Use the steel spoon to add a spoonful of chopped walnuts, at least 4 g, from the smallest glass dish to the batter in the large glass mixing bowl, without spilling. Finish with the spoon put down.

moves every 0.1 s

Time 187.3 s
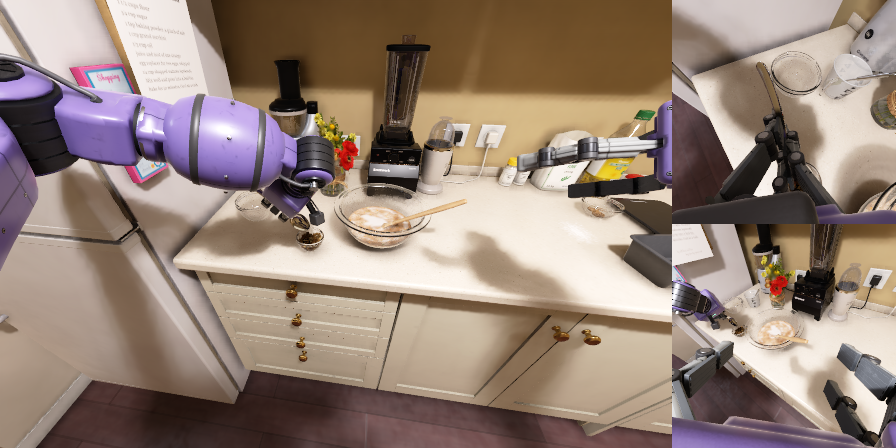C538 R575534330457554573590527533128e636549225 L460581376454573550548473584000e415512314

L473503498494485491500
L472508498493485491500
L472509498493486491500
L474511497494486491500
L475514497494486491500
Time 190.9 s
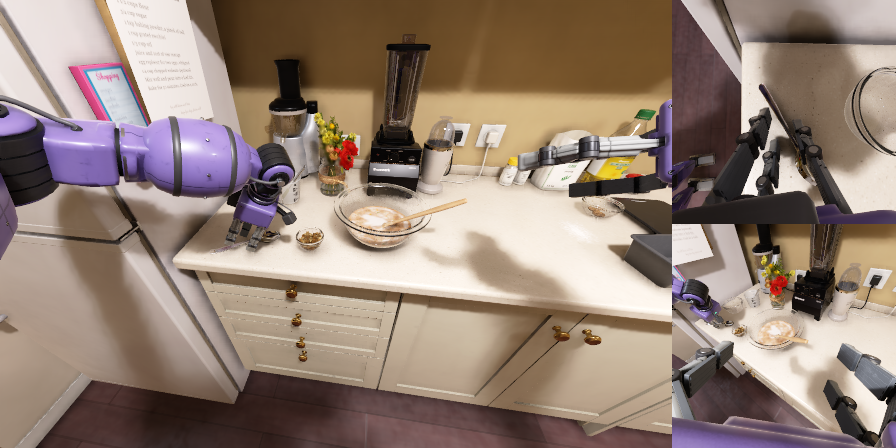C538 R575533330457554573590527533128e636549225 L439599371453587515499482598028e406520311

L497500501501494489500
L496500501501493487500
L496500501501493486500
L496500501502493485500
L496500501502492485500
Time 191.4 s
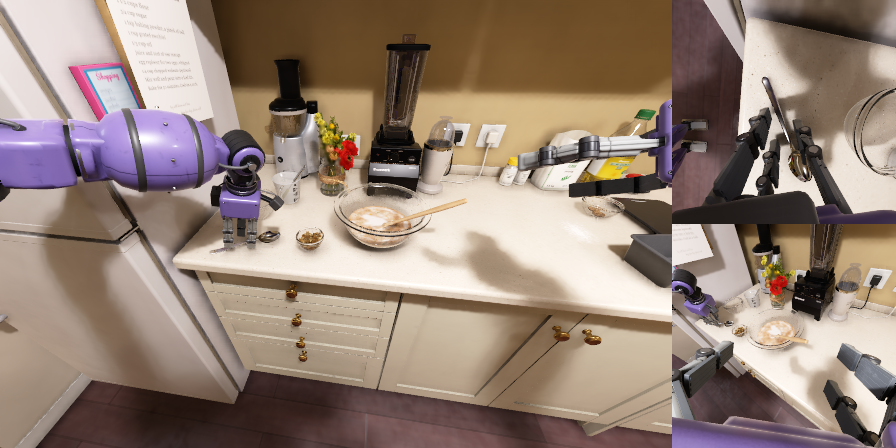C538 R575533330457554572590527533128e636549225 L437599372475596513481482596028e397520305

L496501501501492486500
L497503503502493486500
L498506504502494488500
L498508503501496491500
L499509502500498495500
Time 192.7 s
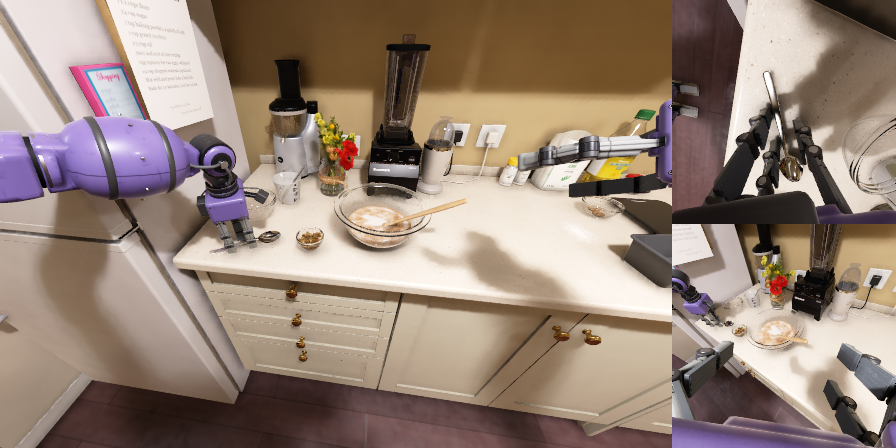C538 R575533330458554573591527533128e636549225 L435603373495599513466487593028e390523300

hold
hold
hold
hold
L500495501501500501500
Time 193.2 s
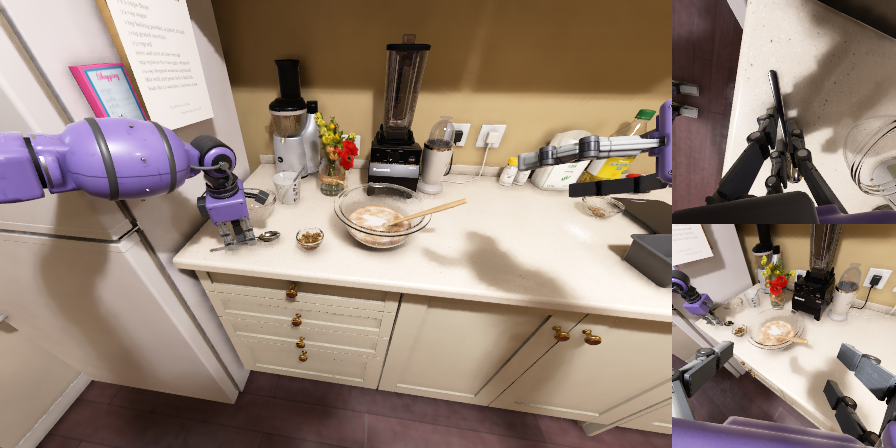C538 R575533330457554572591527533128e636549225 L435604373495599513466486593008e390523300

L501488501502501503500e502491501
L504480502502504506500
L507474503502508510500
L508473505501510513500
L508476508499511513500
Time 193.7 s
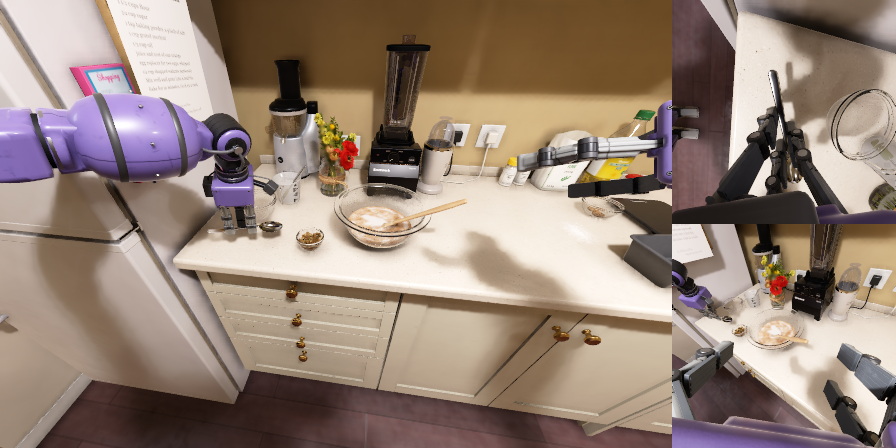C538 R575534330458554573591527533128e636549225 L438593375483597518479479595008e393518302

L509480508497512513500
L510482508497512513500
L511483508498511513500
L513483507498511513500
L515484507499512514500
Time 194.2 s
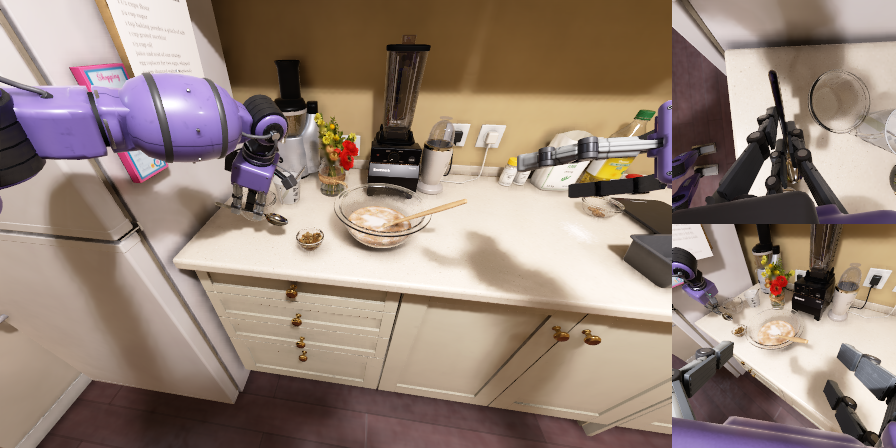C538 R575534330458554573591526533128e636549225 L444582380461590520509482598008e406515310

L515486507500512514500
L516487506500511514500
L517488505500511514500
L519489504500511514500
L520490503501511514500
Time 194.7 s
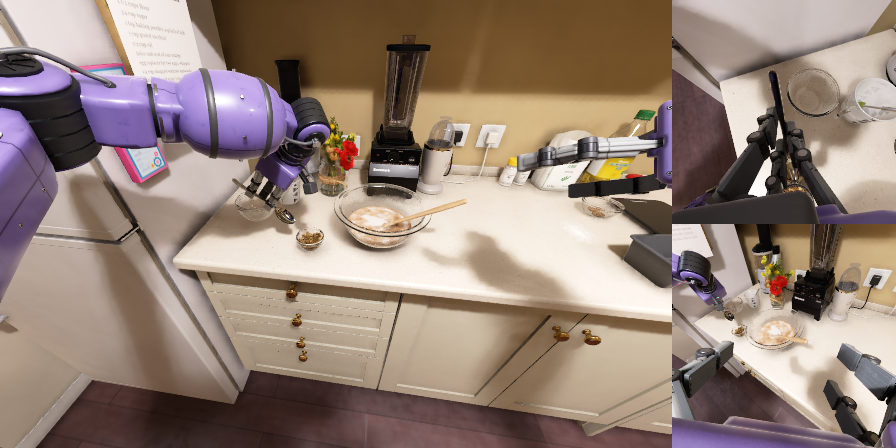C538 R575534330458554573591527533128e636549225 L454575382443577531534488593008e420512316

L520492501502510514500
L520493501502510513500e524494506
L521494500503511513500
L522495499503511514500e525495505
L522497498503510514500e530491504
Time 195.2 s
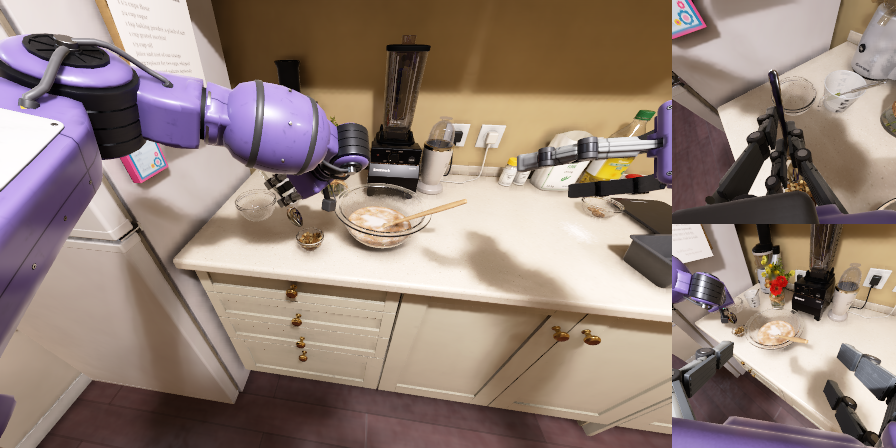C538 R575534330458554573591526533128e636549225 L466572382433558547555495583008e433509319

L522497498504510513500e531487502
L519498497503508510500e525488500
L513498498502505507500e519490499
L506501498501503504500e511494499
L502500500e503499500
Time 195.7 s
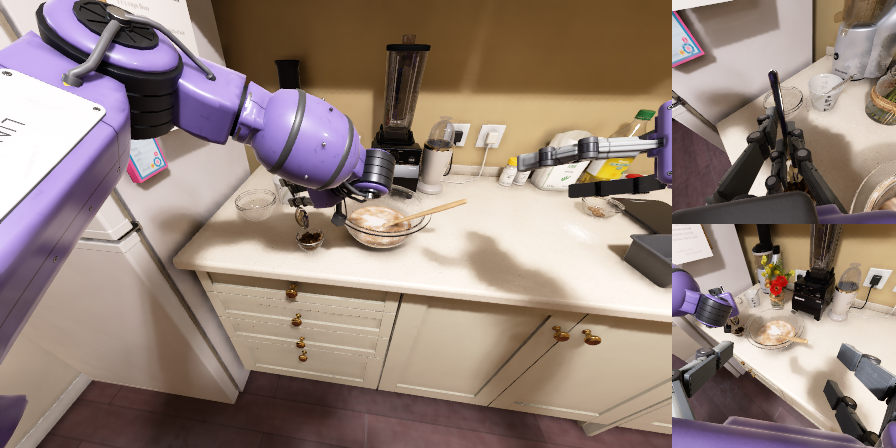C538 R575534330458554572591527533128e636549225 L473571381432545557564500576008e446504319

L500500500
hold
hold
L501505499500501500500
L501512499
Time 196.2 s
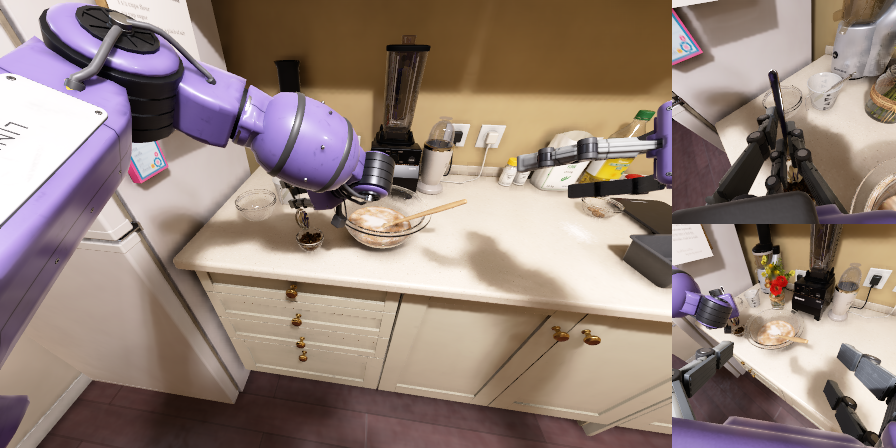C538 R575534330457554572591527533128e636549225 L473573381432545558565500576008e445504320

L501517499501502500500
L501518499501502500500
L501517498
L502514498499501499500
L501512499496501496500
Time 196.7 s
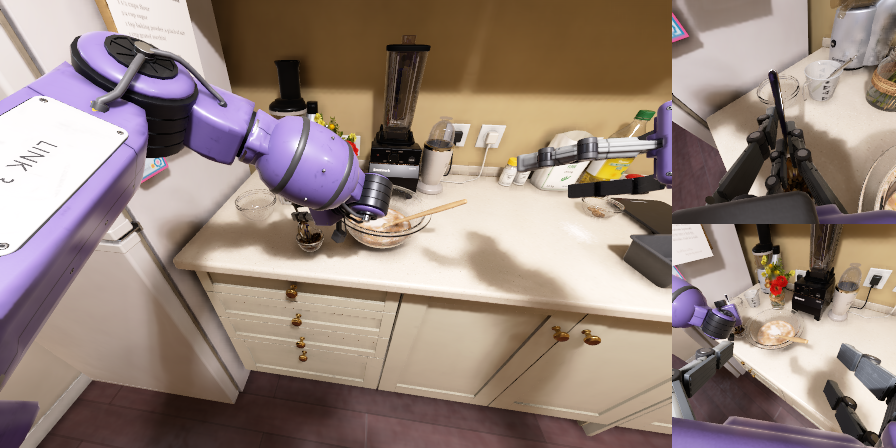C538 R575534330457554573591527533128e636549225 L474582380434546559567500574008e446509321

L499511500494500493500
L497510502491500491500
L496510504488500488500
L494510504488497487500
L492509502489493487500
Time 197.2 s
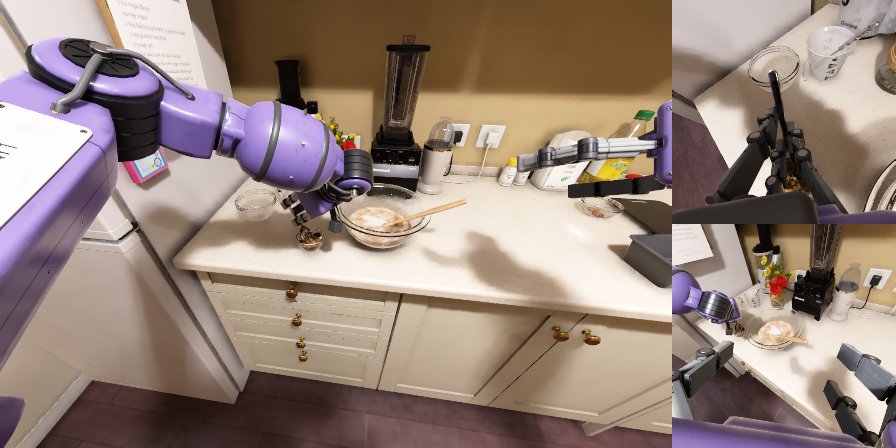C538 R575534330457554573590527533128e636549225 L472587382443567548565501576008e438510320

L492508500490491488500
L493507499491490489500
L492507498492489489500
L491505498493488488500
L490503497493488488500
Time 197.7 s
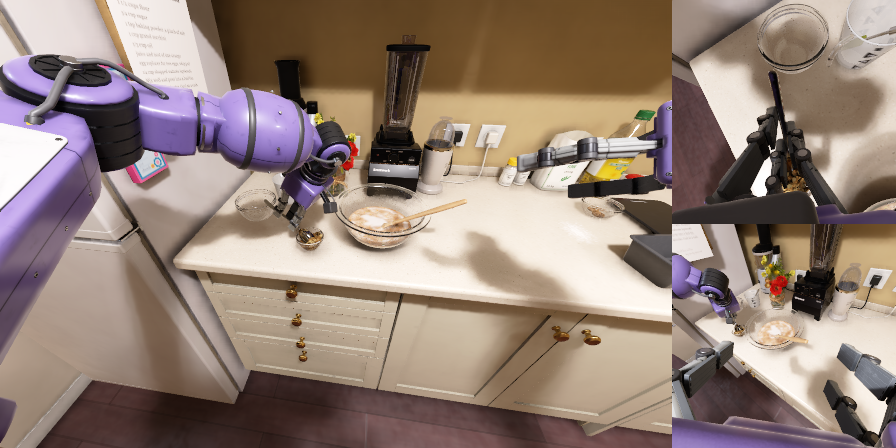C538 R575534330457554572590527533128e636549225 L468590381454585524549502587008e430513320

L490501497493489488500
L490501498494491487500
L490502500494493486500
L491504501493496484500
L493506502493499483500
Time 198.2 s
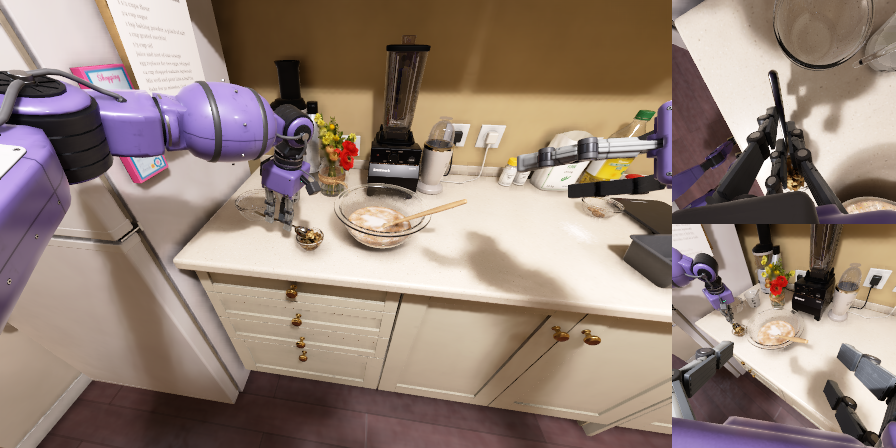C538 R575534330457554573590527533128e636549225 L463592380476597505535503594008e420516317

L494508502494500483500
L496508502494500483500
L497507501493500483500
L499506500493500483500e490511497
L500505500494500484500e492509497
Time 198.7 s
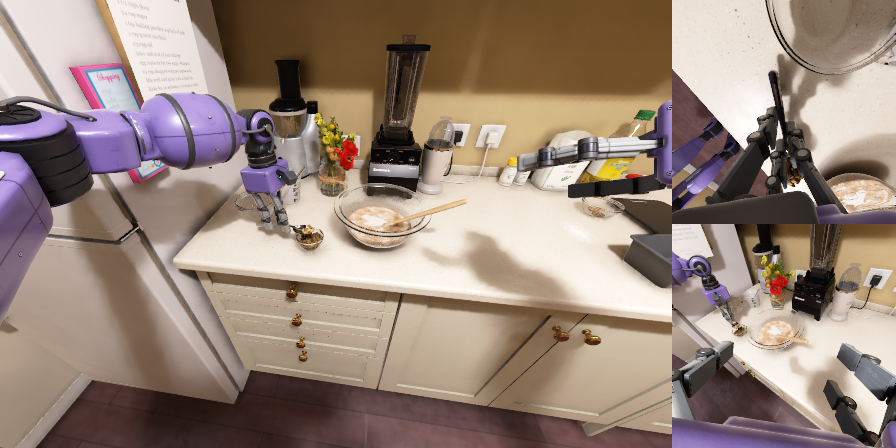C538 R575534330457554572590527533128e636549225 L461595381509599492536504593008e412523314

L501502500494500485500
L502499500495500488500
L501499499497500493500
L501498499499500497500
hold
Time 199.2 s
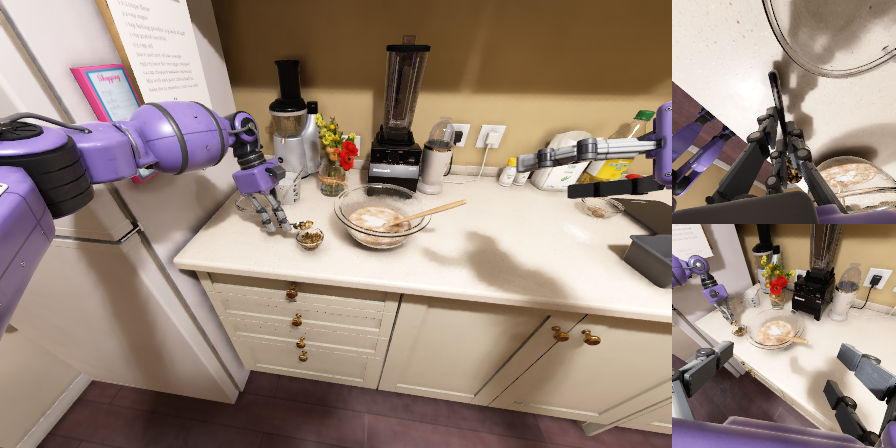C538 R575534330457554572591527533128e636549225 L461596381527595485537504593008e410527314

L500500500
hold
hold
hold
L501493499501498501500
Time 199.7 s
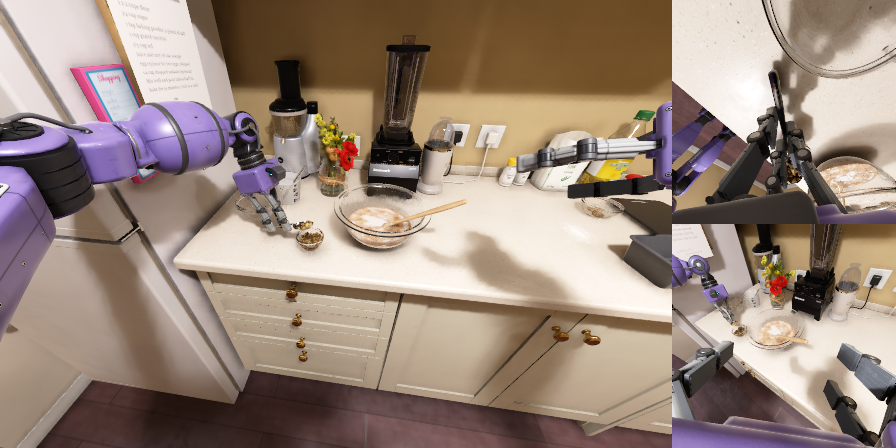C538 R575534330457554572591527533128e636549225 L461596381527595485537504593008e410527314

L502485498502495502500
L505475497503492504500
L510471496503490505500
L518473499503490504500
L524480502502490504500
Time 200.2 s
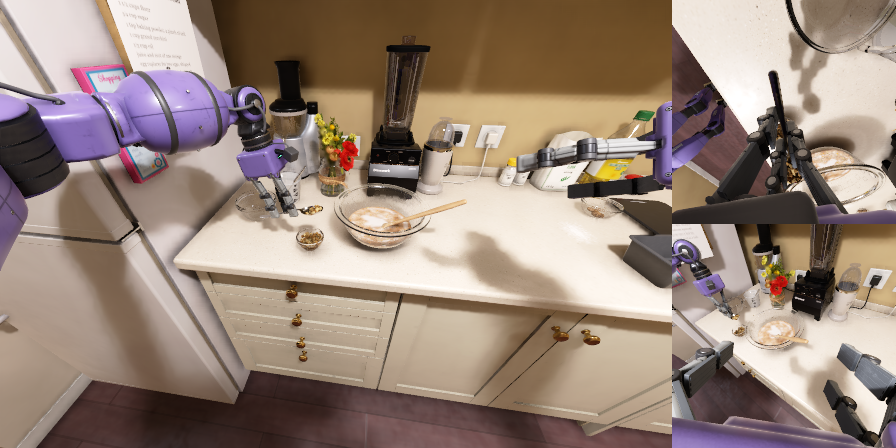C538 R575534330457554573590527533128e636549226 L468582380521598495520501598008e408519312

L529487504501491503500
L532492505501492503500
L532493506502493503500
L532492506503494504500
Re500499500 L529491508506496508500e531487508
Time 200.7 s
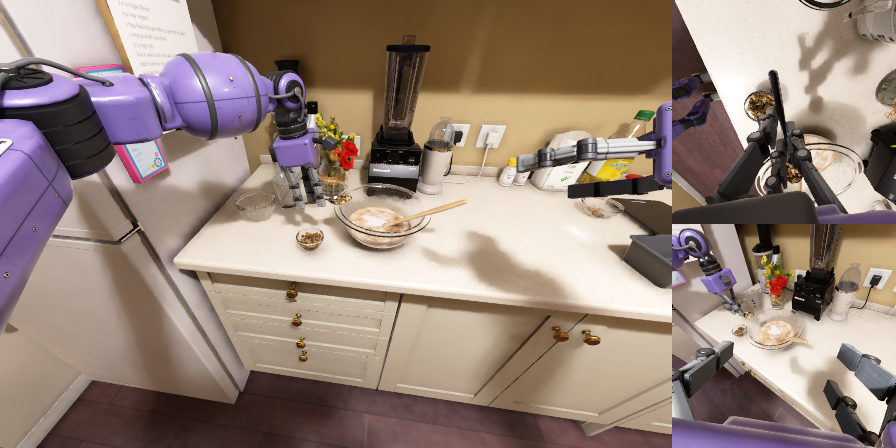C538 R575534330458554573591526533128e636549225 L485577383514599501507498600008e421515317

L526491509508499512500
L523490509509501514500
L520492508509502515500
L517493507510504514500
L515493507510505513500
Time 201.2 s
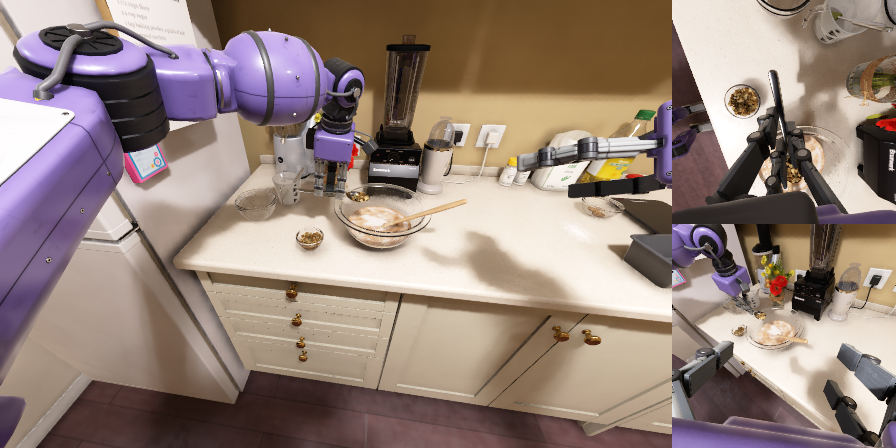C538 R575534330458554573591527533128e636549225 L496573387488597519513482598008e439508320

L512492507511506511500
L510493506512507510500
L508494504513509509500
L507494504513509508500
L506495504512509507500
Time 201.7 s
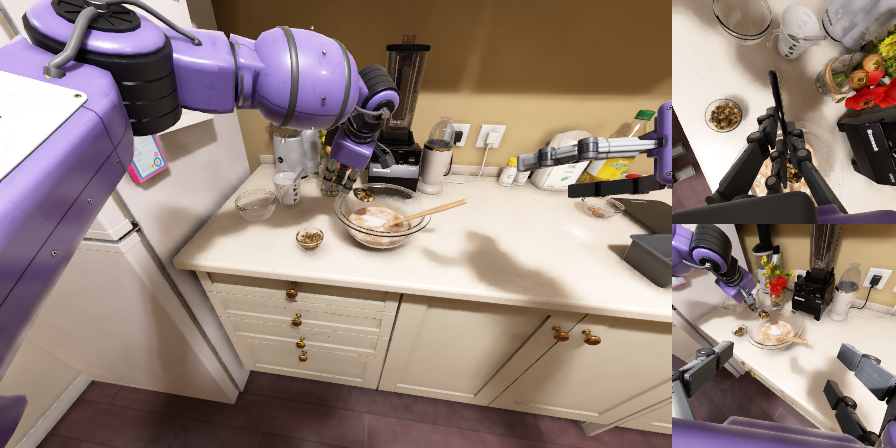C538 R575534330457554572591527533128e636549225 L501569390476588542530466589008e446503319

L506495503512509507500
L506495502513510507500
L506495502513510507500
L506495502512509507500
L507495501512509507500
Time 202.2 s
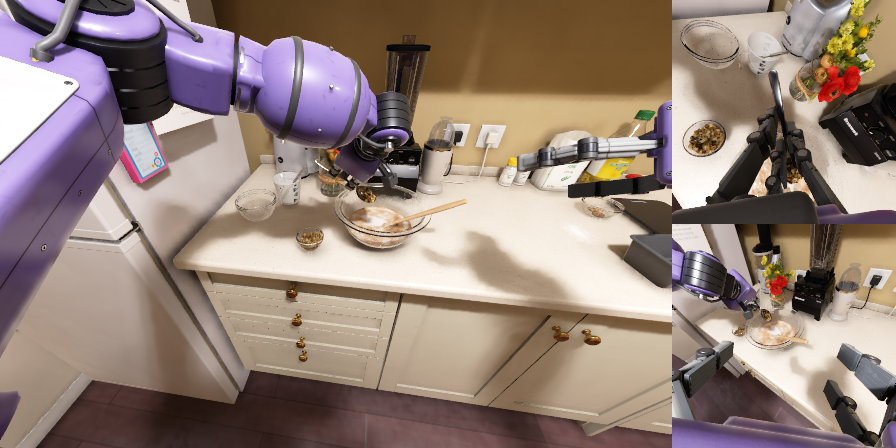C538 R575534330457554572590527533128e636549225 L505566391475569568553450569008e446499318

L508496500512509507500e504494498
L508496499513509507500e505494498
L508495499513509507500
L508496498512510508500
L508497498512510508500
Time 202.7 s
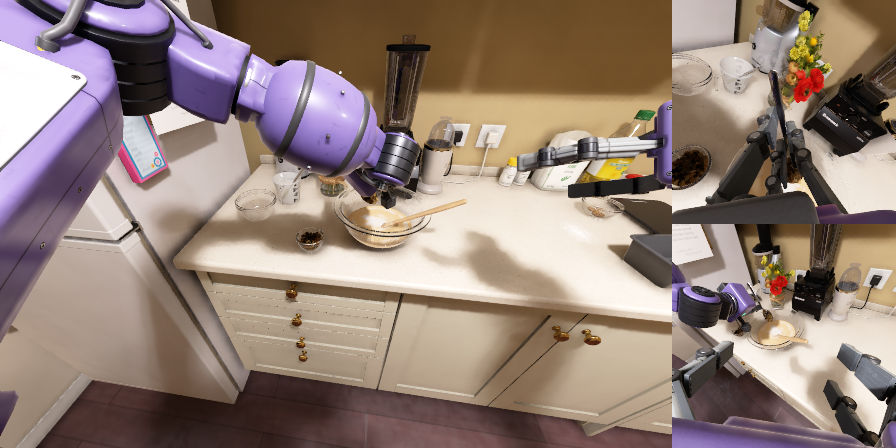C538 R575534330457554572590527533128e636549225 L510564391482546587571445544008e448497317

L508497498513509507500
L508497497512509507500
L507497496511508506500
L505498497508506504500
L503499498505504503500
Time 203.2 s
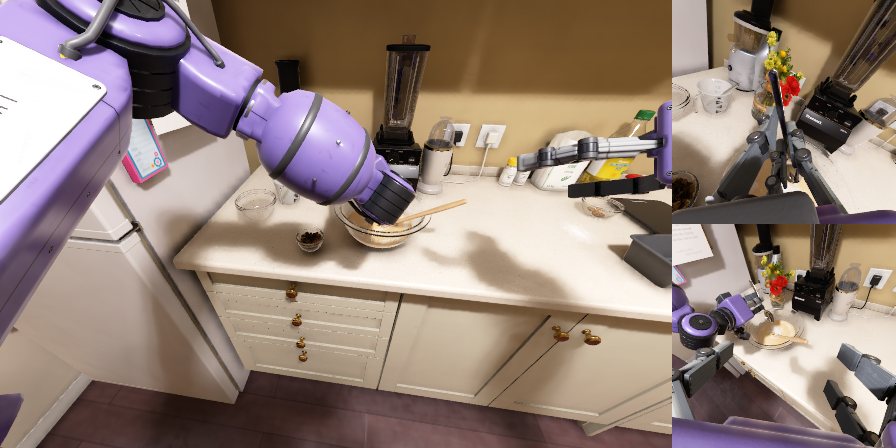C538 R575534330457554572591527533128e636549225 L513563389491528596581446523008e450498318

hold
L501500500
L500500500500500500500
hold
hold
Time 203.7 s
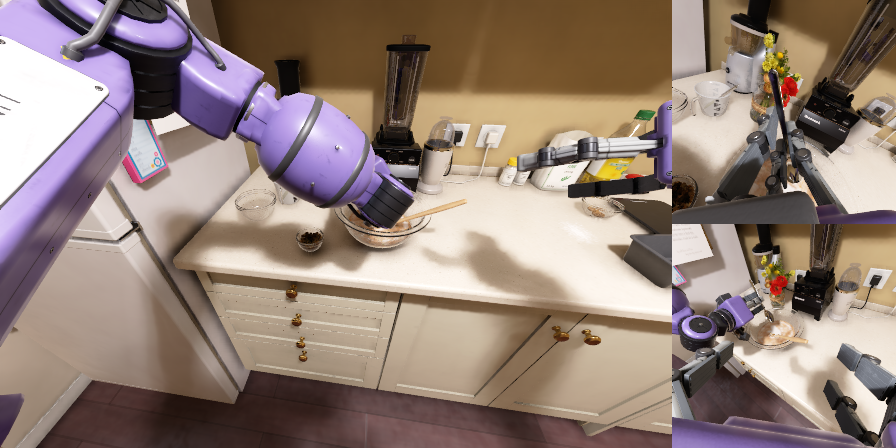C538 R575534330457554573591527533128e636549225 L513562389492525596582447521008e451498318

L498497500499498501500
L496494499497495503500
L493488498494492505500
L489484498492489506500
L486484497490487507500
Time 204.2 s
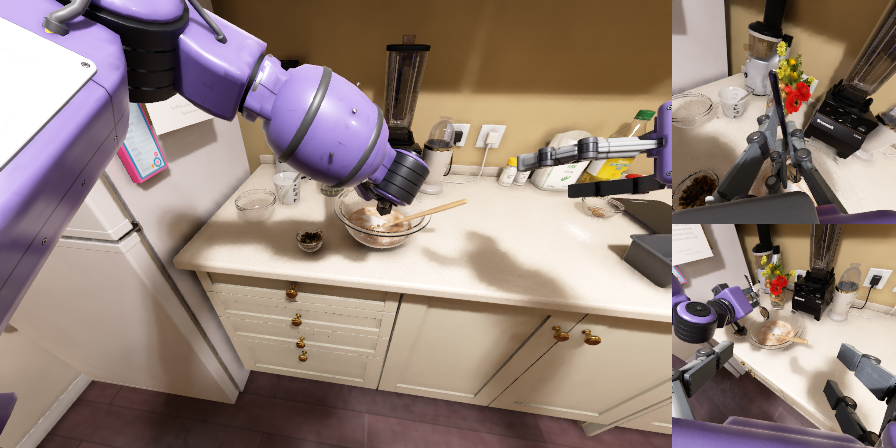C538 R575534330457554573591527533128e636549225 L509557388476534591582457537008e453494316

L483485496490487508500
L480488496490487509500
L476492496490487509500
L472497495490488509500e504494497
L467501494490488510500
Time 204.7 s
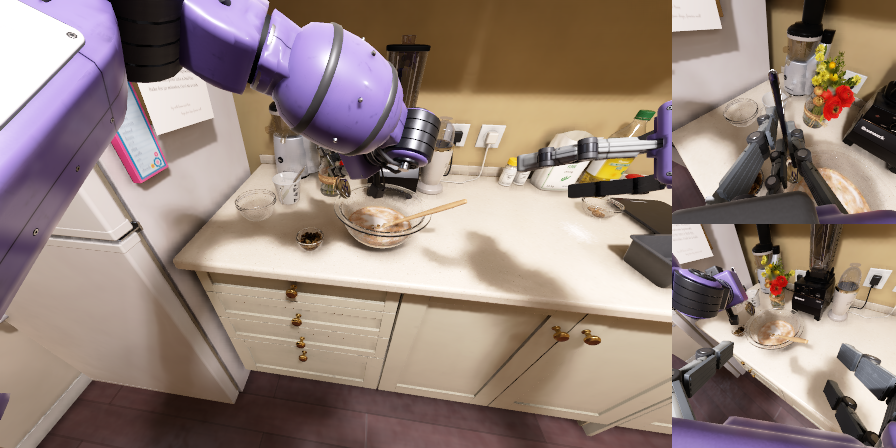C538 R575534330457554573591527533128e636549225 L496553386449543574576481563008e456489314

L464506494490489510500
L464512494491490509500
L467519494494492507500
L472525495496495505500
L478528495
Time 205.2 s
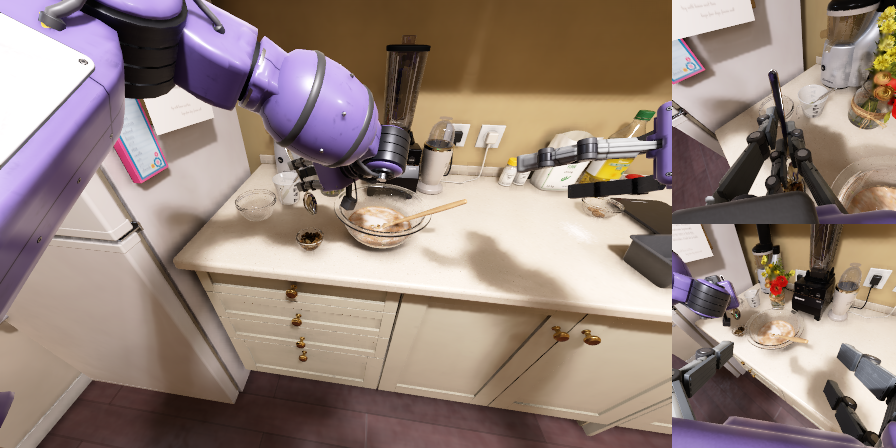C538 R575534330457554572590527533128e636549225 L478562383433544560567500574008e452493315

L483528495
L487523496
L491516498
L496508499
hold
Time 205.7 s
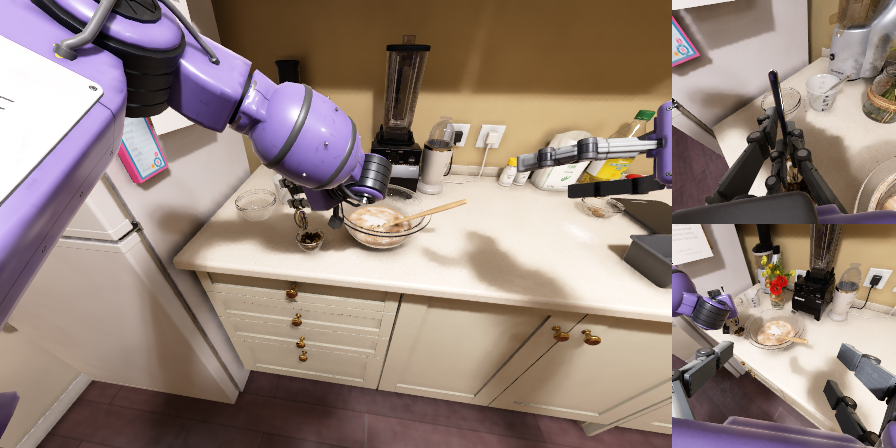C538 R575534330457554572591527533128e636549225 L473572381434544560567500574008e449497317

hold
hold
hold
L501505500
L502512499
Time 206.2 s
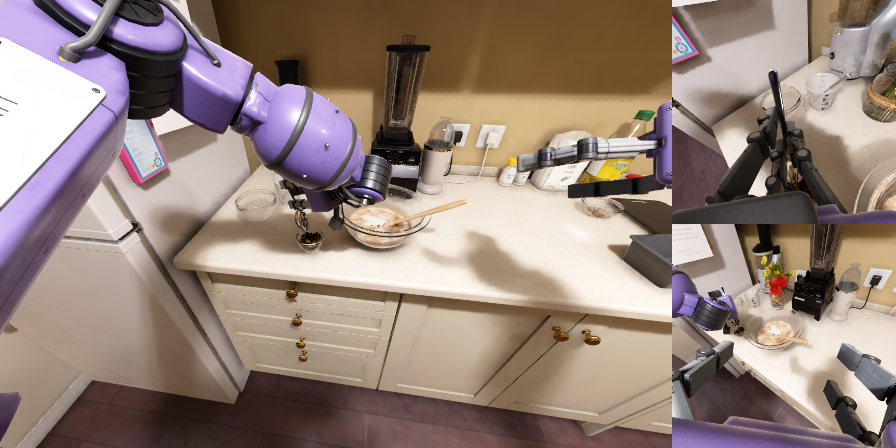C538 R575534330458554573591527533128e636549225 L473573381434544560567499574008e449498318

L502517498
L502518498500501500500
L502516498499501499500
L502513498498500498500
L501511499496500496500
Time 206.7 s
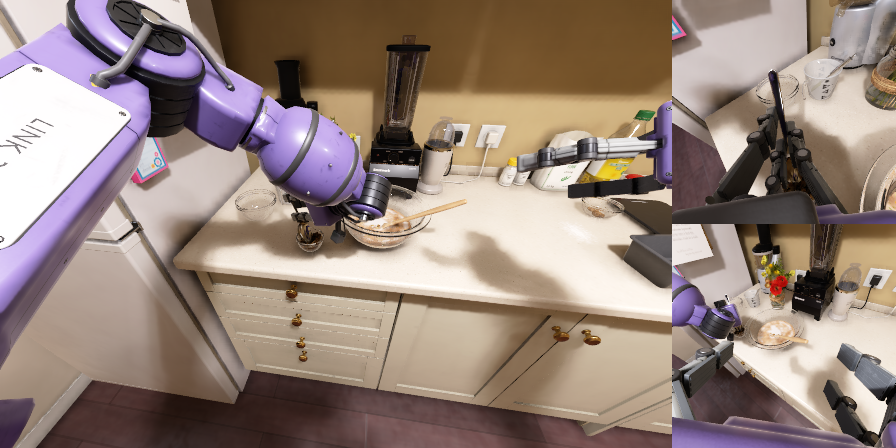C538 R575534330458554573591527533128e636549225 L474582380435547560567500574008e451503319

L500511501494500493500
L497510503491500489500
L494510504488499487500
L493509503488496487500
L493509501489493488500
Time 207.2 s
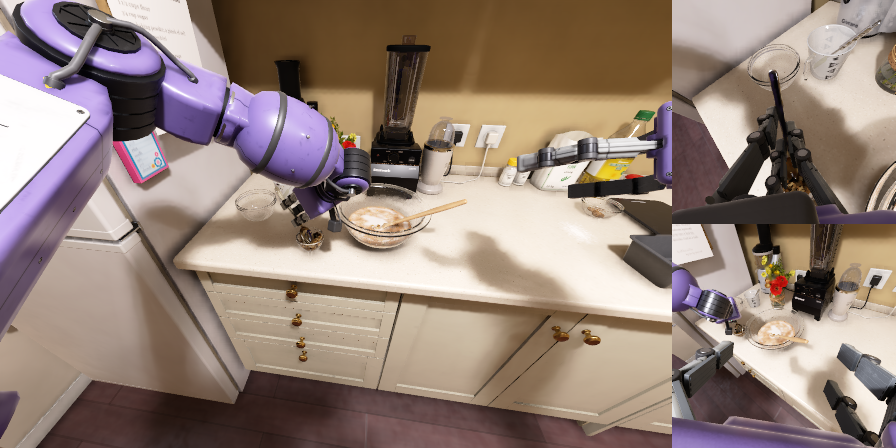C538 R575534330457554573591527533128e636549225 L472587382445570545564500577008e441504319

L493508500491491488500
L493508499491490488500
L492507498492489488500
L492505497493488488500
L491503497493488488500
